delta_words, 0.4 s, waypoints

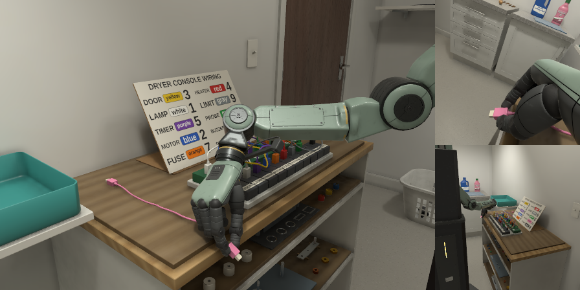R 22 411 607, 17 95 -26, -64 -10 -76, 2, tips 20 41 148, 22 72 151, 8 53 79, -14 50 71. Base. Camera 1267, 0 32 95, 100 0 0

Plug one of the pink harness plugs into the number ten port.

R right 4 up 30 near 3 tipnear 1 ccw 1 tipleft 4 close 2t502515495i502485495m500501498r500501497 B500500500
